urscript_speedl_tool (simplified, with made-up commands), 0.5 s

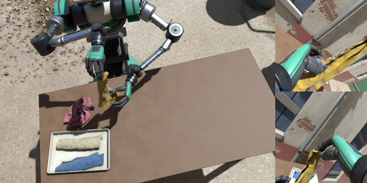R -230 870 485, -3 70 -71, -4 -71 -70, 0, tips 17 39 125, 25 52 126, 8 50 127, -13 47 122, -27 49 109. L -216 1096 464, -91 0 -42, -42 -1 91, 36, tips 15 -21 125, 21 -72 125, 4 -72 125, -13 -73 121, -28 -75 109. Base. Camera 2154, -6 91 42, 100 7 0

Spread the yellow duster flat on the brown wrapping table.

right: speedl(in_tool([0.000, 0.000, 0.000, 0.00, 0.00, 0.00]), a=5)
right: rq_move(255)
right: set_thumb([0.000, 0.000, 0.000])
right: set_index([0.000, 0.000, 0.000])
right: set_middle([0.000, 0.000, 0.000])
right: set_ring([0.000, 0.000, 0.000])
right: set_little([0.000, 0.000, 0.000])
left: speedl(in_tool([-0.001, -0.001, 0.019, 0.00, 0.00, 0.00]), a=5)
left: rq_move(185)
left: set_thumb([0.000, -0.011, 0.002])
left: set_index([0.000, 0.011, 0.000])
left: set_middle([0.000, 0.010, 0.000])
left: set_ring([0.000, 0.010, 0.000])
left: set_little([0.000, 0.010, 0.000])
set_base([0.000, 0.000, 0.000])
